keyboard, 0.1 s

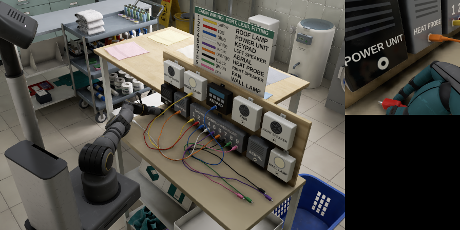R -73 1044 1590, 35 56 75, 91 -1 -42, 2, tips 14 28 105, 14 49 106, 5 37 57. Base. Camera 1054, 0 56 83, 100 1 0

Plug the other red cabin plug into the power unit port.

> x2
